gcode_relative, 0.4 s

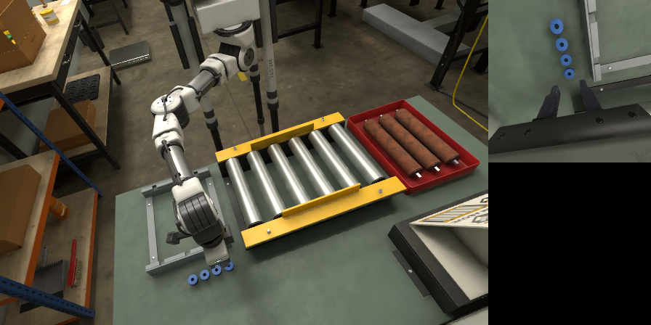R 843 -244 98, -1 1 -100, -100 -1 1, 38. Base. Camera 1137 -170 768, -65 8 -76, 28 95 -15

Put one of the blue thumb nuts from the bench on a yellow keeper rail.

G91 G1 X-0.1 Y-0.2 Z-34.6
